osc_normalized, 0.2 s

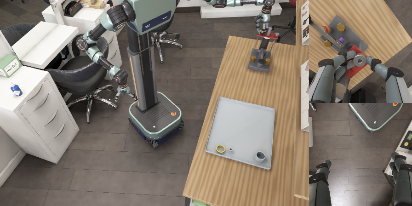R 159 -338 817, 0 0 -100, 64 77 0, 126, tips 0 -75 146, 12 74 147, -12 74 147. L 452 680 1071, 0 0 -100, -95 30 0, 21, tips 0 20 146, 12 -18 147, -12 -18 147. Base. Camera 1234 -809 2129, -54 35 -77, 61 79 -6

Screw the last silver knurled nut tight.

[0.000, 0.000, 0.000, 0.000, 0.000, 0.000, -1.00, 0.000, 0.000, 0.000, 0.000, 0.000, 0.000, 0.000, 0.000, 0.000, 0.002, 0.003, -0.004, -0.001, 0.000, -0.574, 0.93, 0.000, -0.057, -0.020, 0.000, 0.027, -0.010, 0.000, 0.016, -0.010, 0.000, 0.000, 0.000]
